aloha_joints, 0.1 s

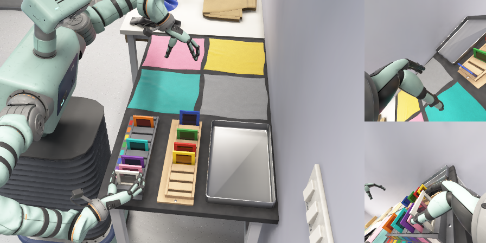R joints 19 107 -55 126 42 61 80, 385 -265 81, 3 100 0, 100 -3 -1, 64, tips 12 2 106, 17 78 106, 3 79 105. L joints 108 69 -57 122 117 -116 116, 500 136 233, 0 0 -100, -100 0 0, 81, tips 13 10 103, 18 -89 104, 3 -90 105. Torso joints 137. Base. Camera 628 -935 973, -8 71 -70, 99 11 0
[1.892, 1.205, -1.001, 2.135, 2.043, -2.026, 2.018, 1.00, 0.013, 0.010, 0.103, 0.018, -0.089, 0.104, 0.003, -0.090, 0.105, 0.329, 1.875, -0.967, 2.206, 0.741, 1.064, 1.397, 0.80, 0.012, 0.002, 0.106, 0.017, 0.078, 0.106, 0.003, 0.079, 0.105, 0.137, 0.000, 0.000, 0.000]

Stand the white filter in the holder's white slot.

[1.892, 1.205, -1.002, 2.134, 2.043, -2.026, 2.018, 1.00, 0.013, 0.010, 0.103, 0.018, -0.089, 0.104, 0.003, -0.090, 0.105, 0.328, 1.854, -0.968, 2.194, 0.734, 1.055, 1.398, 0.61, 0.014, 0.030, 0.104, 0.017, 0.056, 0.106, 0.003, 0.072, 0.105, 0.137, 0.000, 0.000, 0.000]
